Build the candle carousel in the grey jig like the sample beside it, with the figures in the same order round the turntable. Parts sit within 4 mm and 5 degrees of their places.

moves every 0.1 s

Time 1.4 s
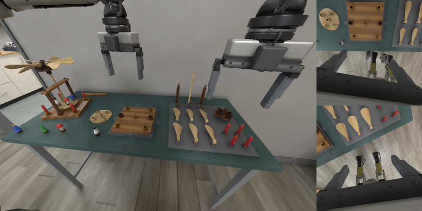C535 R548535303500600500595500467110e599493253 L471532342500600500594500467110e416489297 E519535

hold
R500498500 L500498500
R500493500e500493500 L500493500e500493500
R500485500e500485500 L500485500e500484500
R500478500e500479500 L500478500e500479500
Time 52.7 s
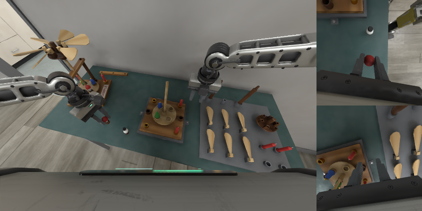C557 R547600321500600500596500474034e606521288 L443608300526596487451501413025e376533264 E500557

R546499472e536498459 L548480502500516501500
R546501472e534501455 L549481505500516501500
R547502472 L549481510500516501500
R547503472 L547482514500516501500
R546504471 L546484519500515500500e543494541
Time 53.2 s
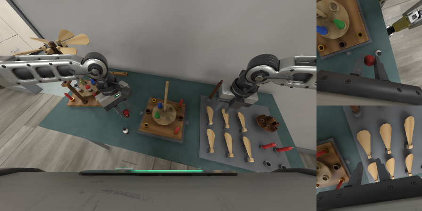C557 R572600306500600500596500474034e624522262 L469598304518596480427500431025e393533287 E500557

R546504471 L545485523500515500500
R546504472 L543487526499515500500
R547504472 L542489529499515500500
R546504472 L542493529499515499500
R546504471 L543497526499516499500
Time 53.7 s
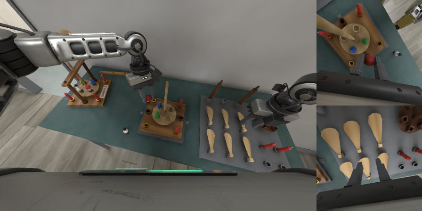C557 R596602291500600500596500474034e630528230 L492592318512596474411499454025e420531304 E500557

R546505472e492513447 L543504519499518499500
R546505473500500500500e489511454 L541510512499518499500
R540504475e489506463 L536518502498518499500
R534504478e491501474 L531524495498517499500
R524505486e494502485 L523527490498514499500
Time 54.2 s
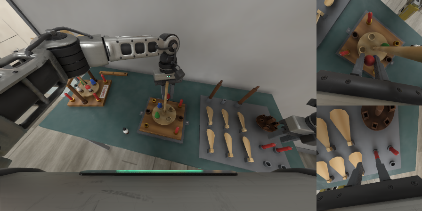C557 R618604277500600500596501474034e625532207 L513598322504595468401499486025e447536308 E500557

R515507492 L516525490499510499500
R506509496 L508520493499505499500
R502510498 L502514497500502499500
R500507500 L500507500
hold
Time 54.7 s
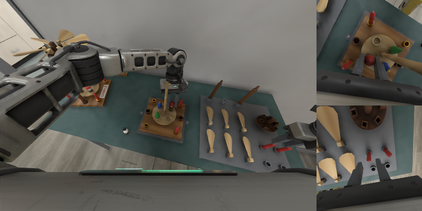C557 R622609274500600500596500474034e624532205 L517607319502594466400500496025e453541306 E500557

hold
hold
L500503500
L500505501499500500500
L500507501
L500506500
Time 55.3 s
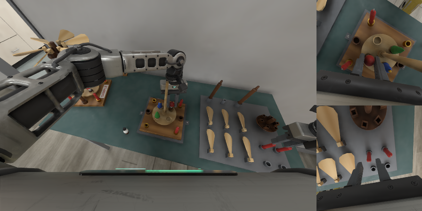C557 R622609274500600500596500474034e624532205 L517609319502594465400500495025e453542306 E500557

L500506500
L500506500
hold
L500502500
hold
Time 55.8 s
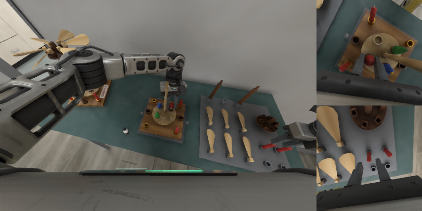C557 R622609274500600500596500474034e624532205 L517611319502594465400500495025e454543306 E500557

hold
R500507500
R500515501
R500523500
R500526500e507489518
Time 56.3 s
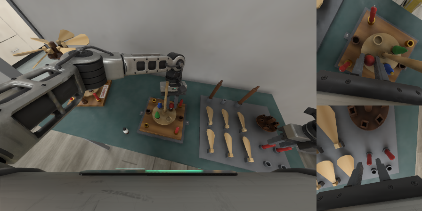C557 R622614275500600500596500474034e625532208 L517612319502594465400500495025e454543306 E500557

R500523500e507487519
R499516500
R500507500
hold
hold
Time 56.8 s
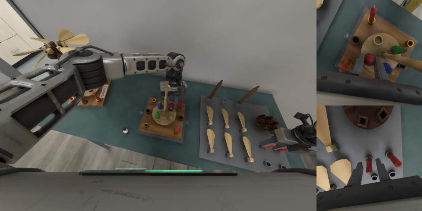C557 R622621275500600500596500474034e627528214 L517611319502594465400500495025e454543306 E500557

R500500500500500500475 L500500500500500500511
hold
hold
hold
R500499500 L500499501
R500492500500500500495 L500492503
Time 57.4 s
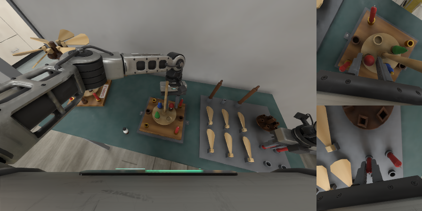C557 R622621275500600500596500474013e627528213 L517611319502594465400500495036e454543306 E500557

R498485501 L500485505
R490480504 L498480507
R480477507 L493479507
R468474512 L481479505501500500500
R460472515 L467479502502500500500
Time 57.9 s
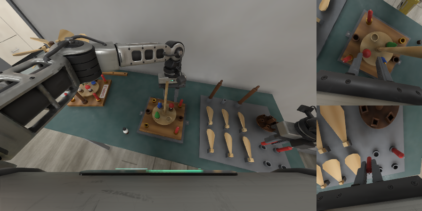C557 R614610278500600500596500474013e627527212 L513601322502594466400500496036e450538307 E500557

R456473518 L456481497503500500500
R455475519 L450483493504500501500
R454478520 L447487490505500501500
R453480521 L446490488505500501500
R453482523 L446492486504500500500
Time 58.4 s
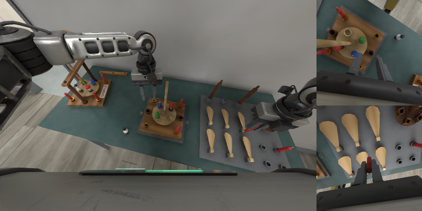C557 R590597288500600500596500474013e630527230 L487593319501597474400500495036e421531305 E500557

R453484523 L446493485504500500500
R453486524e491490561 L447494485505500501500e470496484
R452488524 L447495485505500501500e452492468
R453490526 L446496484505500500500e453491463
R451493525 L445495484505500500500
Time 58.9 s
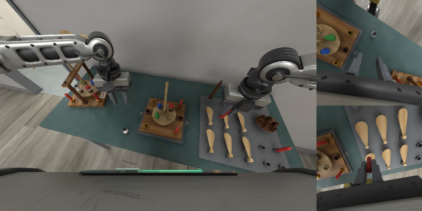C557 R565591301500600500596500474013e624521263 L459590311501599483400500495036e394527289 E500557

R452494526 L447495484504500500500
R452493527 L447495484504500500500
R452495526 L447496482505500501500
R452497525 L448497481505500501500
R452500526 L449498480505500501500
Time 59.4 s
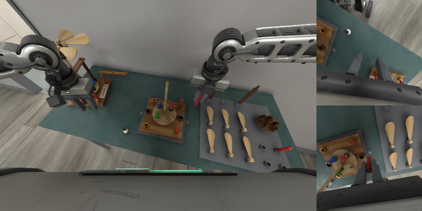C557 R539587315500600500596500473013e605518289 L431587302501600493400500495036e375525260 E500557

R452503526 L451499478505500501500
R452508525 L458501478504500501500
R453511525 L468503479503500500500
R454517525 L481504483502500500500
R456521524e451512517 L490504488
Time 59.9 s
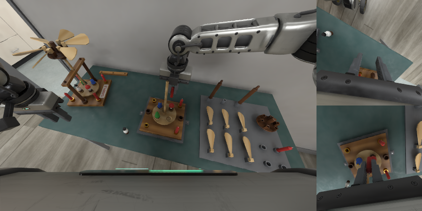C557 R514592328500600499596500473013e580522304 L411588291500600500400500495036e370525232 E500557

R458526522 L496503494
R462530520
R470532516 L500500500
R478529512
R489523507
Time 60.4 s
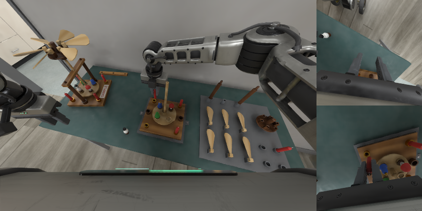C557 R495607337500600499596500473013e558533307 L410589289500600500400500495036e370525230 E500557

R496515503
R501508501
hold
hold
hold
R500503500
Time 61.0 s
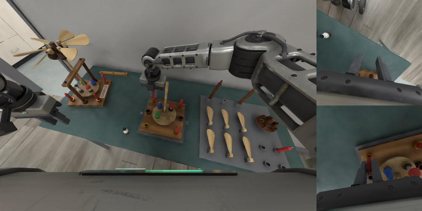C557 R495612338500600500596500474013e556535307 L410589289500600500400500495036e370525230 E500557

R500506500
R500509500
R500510500
R500510500
R500509500
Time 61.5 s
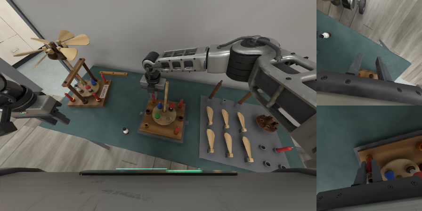C557 R495616338500600500596500474013e555538307 L410589289500600500400500495036e370525230 E500557

hold
R500502500
hold
hold
R500501500500500500515
hold
